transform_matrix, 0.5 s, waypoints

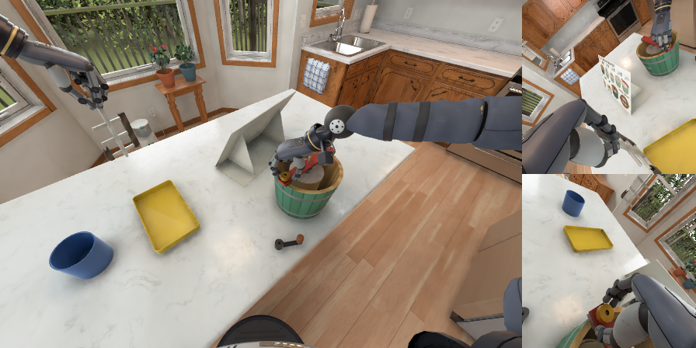R 518 -95 226, 0 -1 -100, 34 94 -1, 36, tips 15 21 125, 24 72 125, 6 72 126, -10 40 66, -21 39 59. L 595 391 428, 0 0 -100, -60 80 0, 0, tips 18 -38 124, 24 -51 126, 5 -54 125, -10 -43 56, -22 -42 51. Base. Head -2 48. Camera 129 -4 664, 67 -2 -74, -4 -100 0
right matrix: -0.939 0.344 -0.001 0.518 0.344 0.939 -0.007 -0.095 -0.001 -0.007 -1.000 0.226; gripper: 0.036; thumb: 0.015 0.021 0.125; index: 0.024 0.072 0.125; middle: 0.006 0.072 0.126; ring: -0.010 0.040 0.066; little: -0.021 0.039 0.059
left matrix: -0.796 -0.605 0.000 0.595 -0.605 0.796 -0.001 0.391 0.000 0.000 -1.000 0.428; gripper: 0.000; thumb: 0.018 -0.038 0.124; index: 0.024 -0.051 0.126; middle: 0.005 -0.054 0.125; ring: -0.010 -0.043 0.056; little: -0.022 -0.042 0.051
base: 0.000 0.000 0.000
head: -0.037 0.837

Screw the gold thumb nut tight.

right matrix: -0.846 -0.533 0.004 0.518 -0.533 0.846 -0.007 -0.094 0.000 -0.008 -1.000 0.225; index: 0.024 0.072 0.126; middle: 0.006 0.071 0.125
left matrix: -0.796 -0.605 0.000 0.595 -0.605 0.796 -0.001 0.391 0.001 0.000 -1.000 0.428; thumb: 0.017 -0.050 0.120; index: 0.022 -0.044 0.123; middle: 0.005 -0.048 0.122; ring: -0.011 -0.042 0.056; little: -0.022 -0.042 0.050
